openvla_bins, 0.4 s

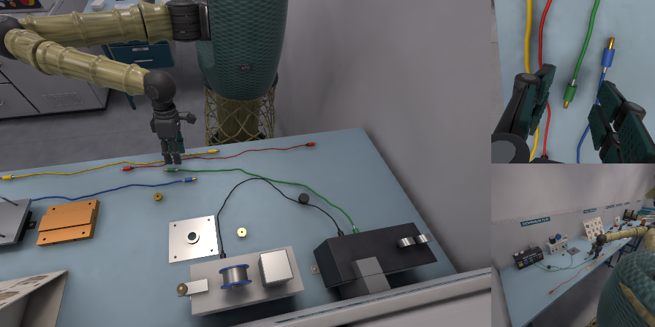R -240 -32 762, -3 77 64, 3 64 -77, 50. Base. Camera 692, 3 -57 -82

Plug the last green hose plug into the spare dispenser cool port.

126 134 134 128 128 128 113 128 128 128
